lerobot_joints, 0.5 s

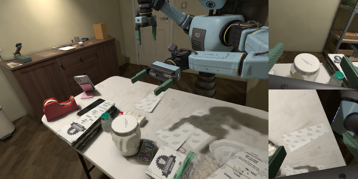R joints 126 6 -104 77 -53 90 -56, 425 22 1050, 0 0 -100, -84 -54 0, 110. L joints 85 70 -93 126 3 -84 -86, 528 399 978, 87 47 -17, 48 -88 0, 110. Torso joints 158. Camera 612 810 1204, -9 -86 -50, -98 16 -9
{"right_j1.pos": 126.2, "right_j2.pos": 5.6, "right_j3.pos": -104.2, "right_j4.pos": 76.8, "right_j5.pos": -52.8, "right_j6.pos": 89.9, "right_j7.pos": -56.3, "right_grip.pos": 100, "left_j1.pos": 84.8, "left_j2.pos": 69.6, "left_j3.pos": -92.8, "left_j4.pos": 125.6, "left_j5.pos": 3.3, "left_j6.pos": -84.2, "left_j7.pos": -85.8, "left_grip.pos": 100, "t1.pos": 158.1}

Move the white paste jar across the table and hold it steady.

{"right_j1.pos": 131.0, "right_j2.pos": 3.1, "right_j3.pos": -113.9, "right_j4.pos": 77.2, "right_j5.pos": -45.5, "right_j6.pos": 83.2, "right_j7.pos": -5.8, "right_grip.pos": 100, "left_j1.pos": 84.8, "left_j2.pos": 69.6, "left_j3.pos": -92.8, "left_j4.pos": 125.6, "left_j5.pos": 3.2, "left_j6.pos": -84.1, "left_j7.pos": -85.8, "left_grip.pos": 100, "t1.pos": 158.2}
